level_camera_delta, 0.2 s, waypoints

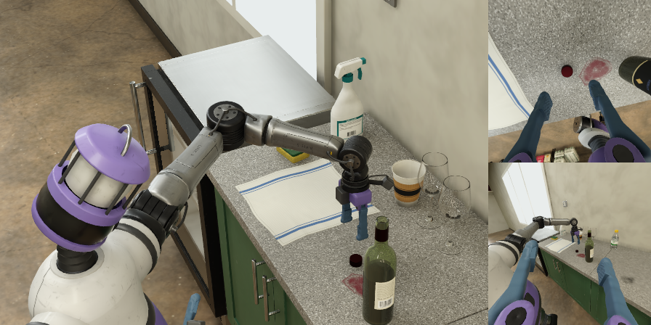R -96 1001 954, 38 9 92, 85 36 -39, 100. L 193 1312 1550, 0 100 -5, 39 -5 -92, 64. Camera 2311, -4 58 81, 100 6 0

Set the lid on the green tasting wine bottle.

R500500500 L505535502505492500500
